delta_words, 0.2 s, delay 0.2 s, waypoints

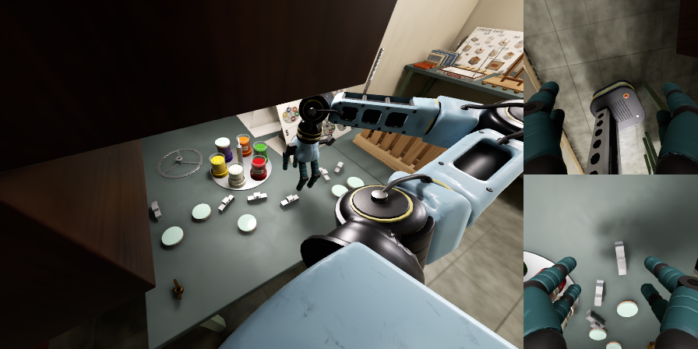R 110 403 387, -6 100 -3, 36 -1 -93, 75, tips 19 -46 131, 19 45 131, -19 46 131, -19 -46 131. L -450 383 -341, 0 100 0, -30 0 96, 112, tips 19 66 131, 19 -66 131, -19 -66 131, -19 66 131. Base. Head -47 46. Camera 515, 0 72 69, 100 0 0

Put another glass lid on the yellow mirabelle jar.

R left 79 down 12 near 18 tipnear 1 ccw 7 tipleft 4 open 1t500500500i500500500m500500500r500500500 L left 1 up 1 B500500499 E501500
